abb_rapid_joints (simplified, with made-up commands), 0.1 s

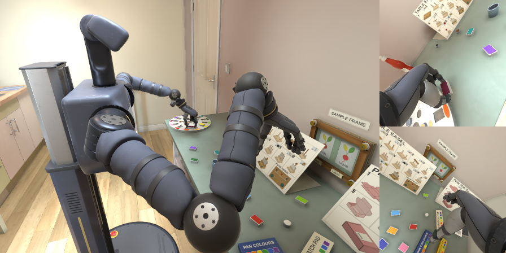R joints 70 58 -41 116 65 -98 44, 521 -282 291, 0 0 -100, 100 0 0, 96, tips 15 -12 123, 21 106 124, 4 106 125, -13 107 122, -28 104 102. L joints 79 92 -98 105 99 -36 -23, 453 443 67, 0 0 -100, -89 46 0, 21, tips 15 -21 124, 16 -69 126, 6 -45 63, -10 -42 56, -22 -41 51. Torso joints 571. Base. Camera 158 -736 604, 21 89 -41, 97 -24 -2
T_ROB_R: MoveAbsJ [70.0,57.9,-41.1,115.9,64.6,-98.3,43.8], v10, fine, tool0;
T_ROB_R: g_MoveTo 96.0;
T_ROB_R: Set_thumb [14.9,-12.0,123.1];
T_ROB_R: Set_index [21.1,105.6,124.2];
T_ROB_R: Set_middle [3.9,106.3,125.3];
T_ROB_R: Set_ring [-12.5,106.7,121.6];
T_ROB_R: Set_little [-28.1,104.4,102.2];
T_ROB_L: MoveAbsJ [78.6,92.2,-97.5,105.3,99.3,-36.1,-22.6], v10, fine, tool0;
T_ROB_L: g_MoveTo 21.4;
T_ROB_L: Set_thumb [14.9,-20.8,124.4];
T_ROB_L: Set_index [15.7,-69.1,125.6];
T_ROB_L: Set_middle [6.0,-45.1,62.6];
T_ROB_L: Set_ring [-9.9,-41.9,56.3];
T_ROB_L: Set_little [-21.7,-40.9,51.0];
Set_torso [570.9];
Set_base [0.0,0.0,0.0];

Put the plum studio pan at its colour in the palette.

T_ROB_L: MoveAbsJ [77.9,95.2,-97.1,99.3,109.7,-38.3,-35.6], v300, fine, tool0;
T_ROB_L: g_MoveTo 6.2;
T_ROB_L: Set_thumb [15.9,-35.5,121.7];
T_ROB_L: Set_index [16.9,-54.9,122.3];
T_ROB_L: Set_middle [6.0,-45.2,62.4];
T_ROB_L: Set_ring [-10.4,-41.4,56.9];
T_ROB_L: Set_little [-21.1,-40.5,51.2];
Set_base [0.1,0.0,0.0];
